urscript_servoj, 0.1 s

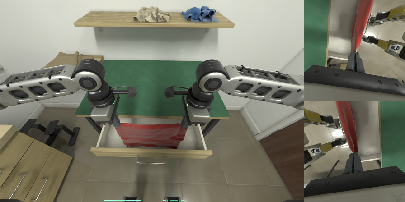R joints 71 45 -80 126 81 -91 -9, 323 -123 977, -5 7 -100, 100 -1 -5, 3. L joints 71 46 -80 126 81 -91 -12, 326 134 976, -5 -7 -100, -100 1 5, 3. Torso joints 482. Base. Head 0 50. Camera 117 0 1350, 64 0 -77, 0 -100 0
servoj([1.2403, 0.7799, -1.4031, 2.2044, 1.4067, -1.5899, -0.1586]) # right
rq_move(249) # right
servoj([1.2361, 0.8114, -1.3960, 2.2013, 1.4089, -1.5932, -0.2159]) # left
rq_move(249) # left
set_torso([0.482])
set_base([0.000, 0.000, 0.0000])
set_head([0.0017, 0.8724])

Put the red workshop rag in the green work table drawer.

servoj([1.2283, 0.7772, -1.4502, 2.1776, 1.3544, -1.5447, -0.1769]) # right
rq_move(254) # right
servoj([1.2061, 0.8042, -1.4191, 2.1674, 1.3614, -1.5625, -0.2460]) # left
rq_move(251) # left
set_torso([0.481])
